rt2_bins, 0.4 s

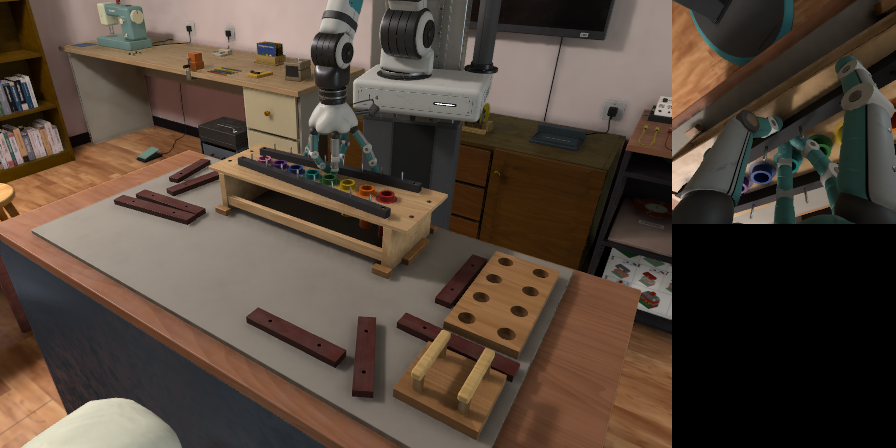R 403 -66 134, 0 1 -100, 99 -17 0, 15, tips 0 -16 146, 90 -29 145, 8 13 145, -7 13 145, -95 -31 144. Base. Camera 1354 310 571, -81 -32 -50, -36 93 0

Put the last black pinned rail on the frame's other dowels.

0 128 128 129 128 128 128 216 128 123 129 131 127 126 131 131 128 125 132 128 126 127 126 128 128 128
